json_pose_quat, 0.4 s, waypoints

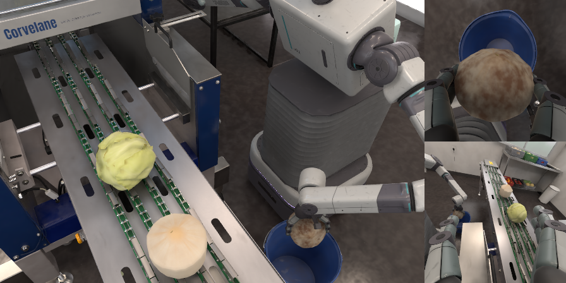R 555 -195 1046, 29 87 -40, 94 -17 30, 126, tips 0 -75 146, 12 74 147, -12 74 147. L 383 342 407, -4 16 -99, 89 -43 -11, 111, tips 0 64 146, 12 -64 147, -12 -63 147. Camera 974 657 1472, -36 -57 -73, -85 53 1
{"right": {"position": [0.555, -0.195, 1.046], "rotation": [0.242, -0.585, -0.597, -0.493], "gripper": 0.126, "thumb": [0.000, -0.075, 0.146], "index": [0.012, 0.074, 0.147], "middle": [-0.012, 0.074, 0.147]}, "left": {"position": [0.383, 0.342, 0.407], "rotation": [0.080, -0.846, -0.526, -0.024], "gripper": 0.111, "thumb": [0.000, 0.064, 0.146], "index": [0.012, -0.064, 0.147], "middle": [-0.012, -0.063, 0.147]}}

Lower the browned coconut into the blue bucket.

{"right": {"position": [0.550, -0.195, 1.038], "rotation": [0.240, -0.583, -0.597, -0.496]}, "left": {"position": [0.386, 0.341, 0.398], "rotation": [0.079, -0.846, -0.527, -0.028], "gripper": 0.096, "thumb": [0.000, 0.028, 0.147], "index": [0.012, -0.034, 0.149], "middle": [-0.012, -0.032, 0.148]}}
